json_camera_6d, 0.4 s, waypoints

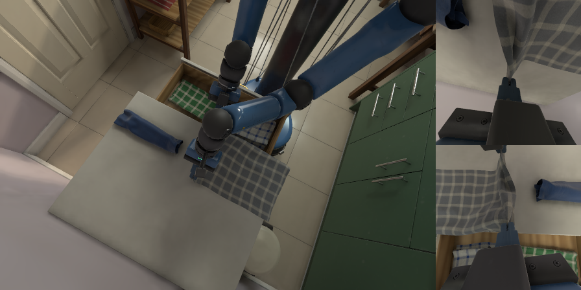R -6 -91 701, -28 76 59, -95 -30 -7, 2. L -74 92 639, -32 64 69, 90 45 1, 2. Base. Camera 1521, 8 -30 -95
{"right": {"position": [-0.006, -0.091, 0.701], "rotation": [-0.128, 0.578, -0.806, -0.950, -0.304, -0.066], "gripper": 0.002}, "left": {"position": [-0.074, 0.092, 0.639], "rotation": [0.305, -0.621, 0.722, 0.895, 0.445, 0.005], "gripper": 0.002}, "base": [0.000, 0.000, 0.000]}

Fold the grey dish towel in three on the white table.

{"right": {"position": [-0.009, -0.090, 0.664], "rotation": [0.085, 0.562, -0.823, -0.952, -0.198, -0.233], "gripper": 0.000}, "left": {"position": [-0.040, 0.100, 0.602], "rotation": [0.105, -0.635, 0.765, 0.928, 0.339, 0.154], "gripper": 0.000}, "base": [0.000, 0.000, 0.000]}
